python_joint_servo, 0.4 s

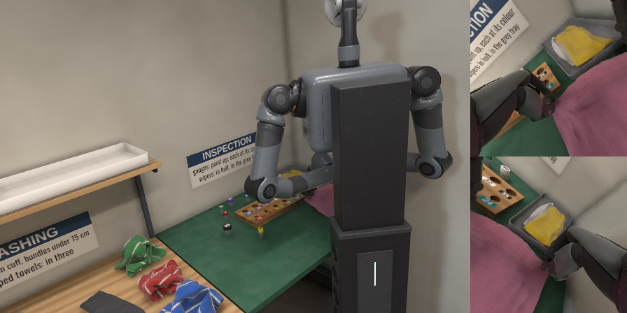R joints -6 17 -36 107 11 -55 0, 453 -64 60, 0 0 -100, 80 60 0, 0, tips 16 35 123, 24 49 124, 6 45 63, -14 43 56. L joints -14 23 -59 111 -36 -87 96, 330 95 58, 0 -1 -100, -81 -59 1, 0, tips 17 -39 122, 24 -54 123, 6 -45 63, -14 -43 56. Torso joints 789. Base. Camera -1007 341 770, 94 4 -34, -1 -99 -13
right.servo_j([-0.097, 0.291, -0.620, 1.860, 0.186, -0.962, -0.003])
right.gripper.move(0.000)
right.move_thumb(0.016, 0.035, 0.123)
right.move_index(0.024, 0.049, 0.124)
right.move_middle(0.006, 0.045, 0.063)
right.move_ring(-0.014, 0.043, 0.056)
left.servo_j([-0.237, 0.393, -1.026, 1.930, -0.630, -1.522, 1.682])
left.gripper.move(0.000)
left.move_thumb(0.017, -0.039, 0.122)
left.move_index(0.024, -0.054, 0.123)
left.move_middle(0.006, -0.045, 0.063)
left.move_ring(-0.014, -0.043, 0.056)
torso.move(0.789)
base.move(0.000, 0.000, 0.000)

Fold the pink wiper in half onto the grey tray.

right.servo_j([-0.102, 0.285, -0.621, 1.894, 0.169, -0.997, 0.014])
right.move_thumb(0.018, 0.042, 0.121)
right.move_index(0.024, 0.043, 0.122)
right.move_middle(0.006, 0.045, 0.064)
right.move_ring(-0.013, 0.042, 0.057)
left.servo_j([-0.247, 0.411, -1.019, 1.977, -0.627, -1.535, 1.652])
left.move_thumb(0.017, -0.041, 0.122)
left.move_index(0.024, -0.052, 0.122)
left.move_ring(-0.013, -0.043, 0.056)
